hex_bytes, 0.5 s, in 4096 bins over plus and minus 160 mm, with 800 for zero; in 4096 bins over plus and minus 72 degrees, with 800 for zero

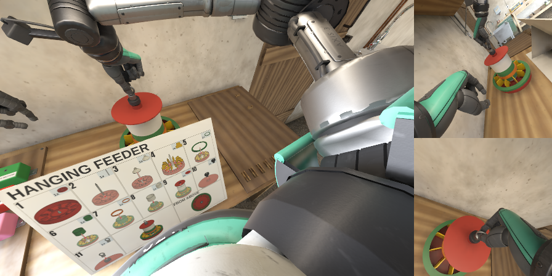R -223 249 361, -2 100 0, -17 -1 99, 0, tips 14 44 124, 17 53 126, 6 44 66, -10 41 59, -21 40 54. L -475 280 259, 25 94 23, -71 33 -62, 6, tips 15 -32 125, 16 -62 126, 6 -44 74, -10 -40 66, -21 -39 60. Base. Head -31 50. Camera 519, 2 80 60, 100 -3 0

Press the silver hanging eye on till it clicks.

8027F78467FD7FA802FFF8008008008008008008008008147FB7FA80D7FA7F6815800800800800800800F0C800800800800800800800800800800800800800800800800800800800800
